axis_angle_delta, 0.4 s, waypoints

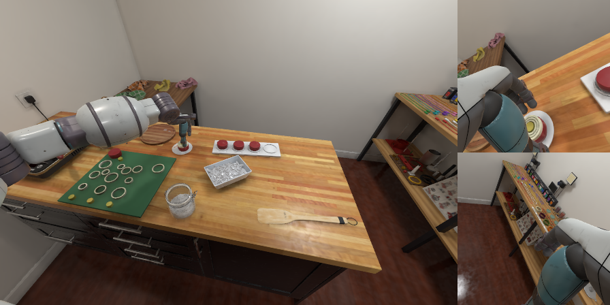R 422 -585 1307, 0 0 -100, 69 -72 0, 119, tips 21 -14 152, 30 130 154, 6 130 155. L 801 368 1000, -1 0 -100, -98 -21 1, 67, tips 21 -14 154, 30 -102 155, 6 -101 155. Base. Head 12 41. Camera 149 17 1525, 74 15 -66, 20 -98 0

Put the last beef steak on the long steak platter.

right position: 0.0 0.0 0.0; rotation: -0.85 0.49 -0.18 0.1; thumb: 0.0 0.0 0.0
left position: -4.2 14.5 0.0; rotation: -0.01 -0.03 1.00 7.3; thumb: 0.0 0.0 0.0; index: 0.0 0.0 0.0; middle: 0.0 0.0 0.0
base: 0.0 0.0 0.0
